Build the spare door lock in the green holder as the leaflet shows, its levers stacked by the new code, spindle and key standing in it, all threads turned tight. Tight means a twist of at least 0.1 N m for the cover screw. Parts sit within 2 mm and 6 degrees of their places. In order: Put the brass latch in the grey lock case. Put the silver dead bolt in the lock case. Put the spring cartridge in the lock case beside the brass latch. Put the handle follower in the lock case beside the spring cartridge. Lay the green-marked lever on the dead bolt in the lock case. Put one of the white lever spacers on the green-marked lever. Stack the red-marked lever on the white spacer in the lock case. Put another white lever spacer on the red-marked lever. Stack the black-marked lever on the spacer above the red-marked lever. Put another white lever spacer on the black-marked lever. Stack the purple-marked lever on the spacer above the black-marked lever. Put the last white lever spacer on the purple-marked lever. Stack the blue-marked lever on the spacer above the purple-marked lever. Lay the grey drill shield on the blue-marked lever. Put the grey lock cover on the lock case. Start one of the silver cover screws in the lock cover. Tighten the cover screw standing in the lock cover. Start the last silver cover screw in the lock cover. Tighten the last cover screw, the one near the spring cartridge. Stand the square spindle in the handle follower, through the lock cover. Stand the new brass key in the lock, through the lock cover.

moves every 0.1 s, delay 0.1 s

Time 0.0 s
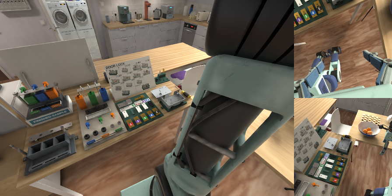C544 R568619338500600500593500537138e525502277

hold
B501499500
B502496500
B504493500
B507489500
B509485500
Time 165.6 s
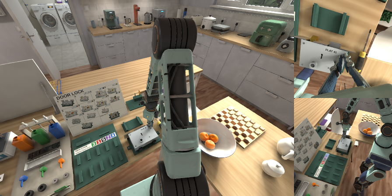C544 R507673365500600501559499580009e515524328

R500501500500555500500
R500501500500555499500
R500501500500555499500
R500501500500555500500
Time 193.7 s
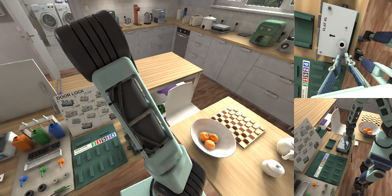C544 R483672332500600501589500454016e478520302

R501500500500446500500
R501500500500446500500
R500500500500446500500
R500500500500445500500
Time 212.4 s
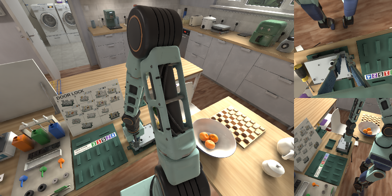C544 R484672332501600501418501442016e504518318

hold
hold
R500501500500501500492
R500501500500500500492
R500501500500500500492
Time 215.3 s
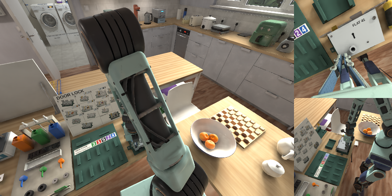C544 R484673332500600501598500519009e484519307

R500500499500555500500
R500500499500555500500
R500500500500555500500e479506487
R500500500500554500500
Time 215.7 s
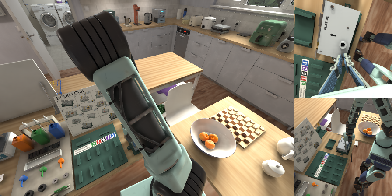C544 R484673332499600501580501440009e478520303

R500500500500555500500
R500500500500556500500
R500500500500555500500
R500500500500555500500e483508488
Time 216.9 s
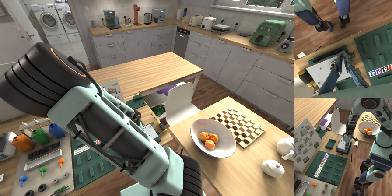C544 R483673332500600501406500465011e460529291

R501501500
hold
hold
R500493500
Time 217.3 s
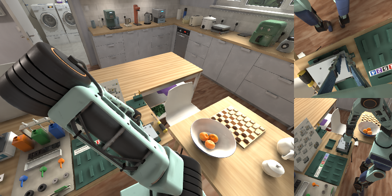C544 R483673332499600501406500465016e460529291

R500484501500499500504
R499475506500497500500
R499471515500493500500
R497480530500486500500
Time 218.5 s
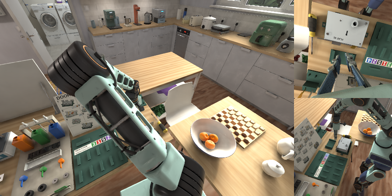C544 R480661374500600499449499414020e464534308

R495501549501478501500
R496501549501478501500
R496500549501477500500
R496500549501477500500
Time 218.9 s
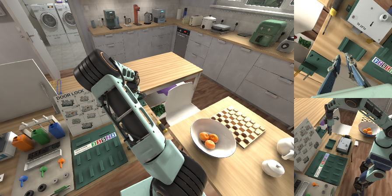C544 R479661395500600500481500402020e467543321

R495501549501478501500
R496501549501478501500
R497500547501479501500
R496500544501480501500
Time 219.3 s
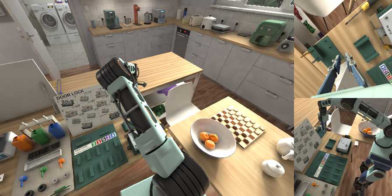C544 R477661417500600499515499401020e473554335

R497500539501483501500
R497500531501486501500
R497499524501489501500
R498501515501494501500
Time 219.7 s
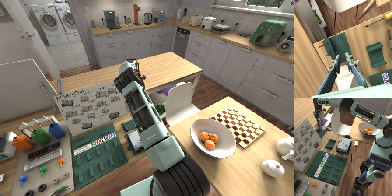C544 R476661432500600499539499408020e483569347

R499503508501497501500
R499503503
hold
R500500501
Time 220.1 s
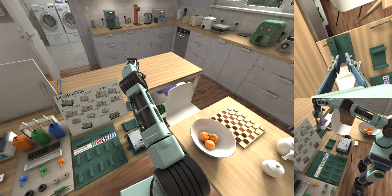C544 R476662435500600500543500410020e486575350

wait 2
B501500500
B509498500
B521494500
B530491500
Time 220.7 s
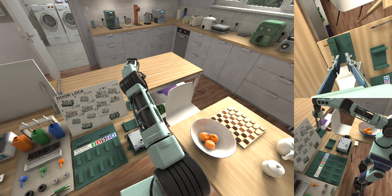C544 R476662435499600500543500410020e486575350

B527492499
B515496499
hold
hold
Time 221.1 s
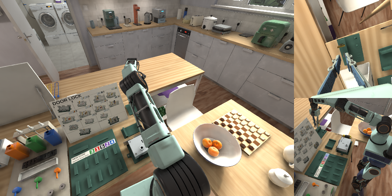C544 R476663435500600499543500410020e486575349

hold
hold
hold
hold
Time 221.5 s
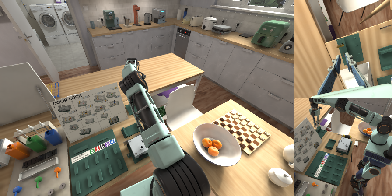C544 R476662435500600500543500410020e486575350

R500505499501500499496
R499510497501501499500
R499512497501501499500
R500512499
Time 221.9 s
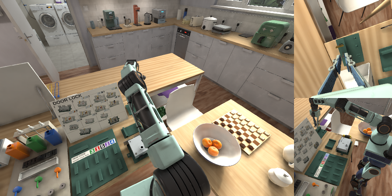C544 R476665434500600501542501409016e485575349

R500510500
R500506500
R500502500
hold
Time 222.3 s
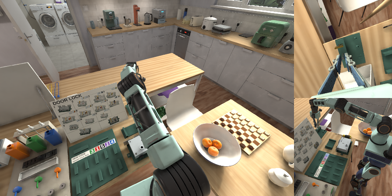C544 R476668434501600501542501409016e484576349

R500501501500500500484
hold
R500500500
hold
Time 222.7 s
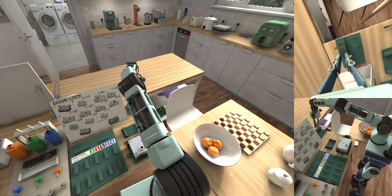C544 R476669434501600501542501409016e484577349

hold
hold
hold
hold
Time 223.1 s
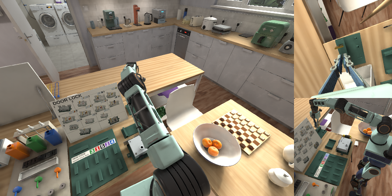C544 R476669434501600501542501409007e484577349

hold
hold
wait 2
R500491500
R500482500
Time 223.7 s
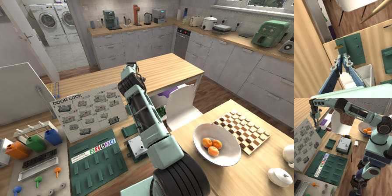C544 R476669434501600501542501409006e484577349

R500473500
R500469498
R501469487
R503475474
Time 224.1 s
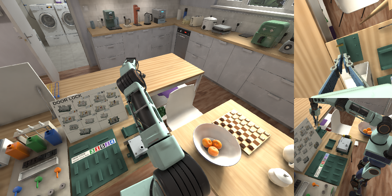C544 R476659434501600501542501409006e484570348

R505485460499499500500
R507494451499498499500
R508499446e485458464
R509500446499499499500e489464466
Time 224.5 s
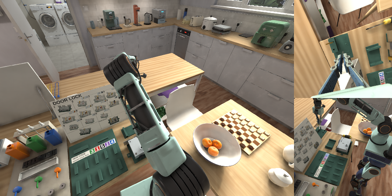C544 R478652418500600502543502410006e478550336

R509500447
R509500447
R508499447499499499500
R508499447
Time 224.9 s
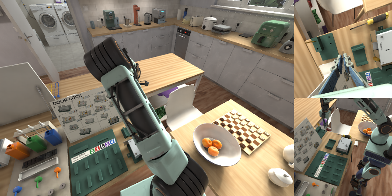C544 R481652395500600502544502410006e476534321

R508500447498499500500
R508500447498499500500
R509500447
R508499448499499499500
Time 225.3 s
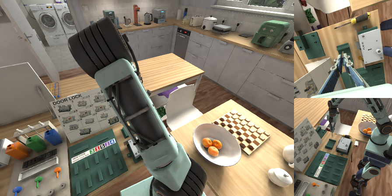C544 R484652372500600501545501411006e479522307

R508499448499498500500
R508499450
R507499456
R506500462
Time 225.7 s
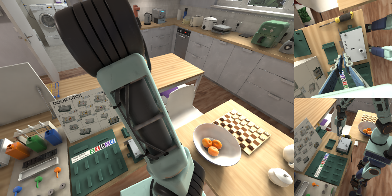C544 R488652349499600501547501412006e486513295

R505500470499499499500e507492483
R504500476
R502501485
R501503493
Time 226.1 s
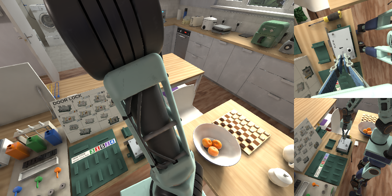C544 R490652335500600500548500412006e491508287

R500503498
hold
hold
hold
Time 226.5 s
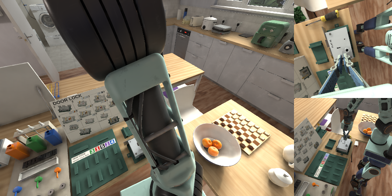C544 R490653333500600500548500412006e491508287

B497500500
B489498500
B484497500
B487498500
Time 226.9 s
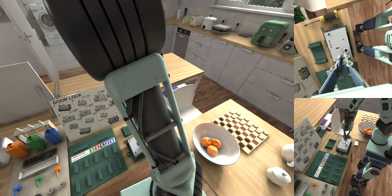C544 R490653333500600499548499412006e491508288

hold
hold
hold
hold
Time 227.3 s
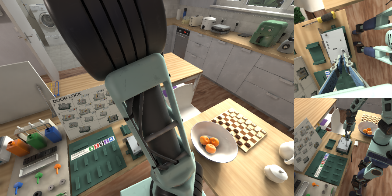C544 R490653333500600500548500412006e491508287

hold
hold
R501501499501501500500
R502503497
R501507498501501501500
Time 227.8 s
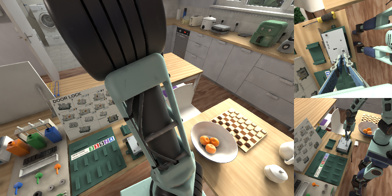C544 R490653333500600500547500412006e491508287

R500510500
R500512500
R500511500
R501509499
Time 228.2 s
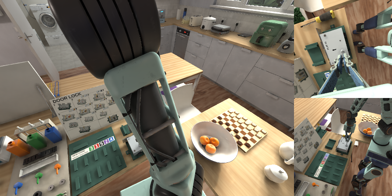C544 R490657333499600501547501412006e490510290

R500506500
hold
R500501500
hold
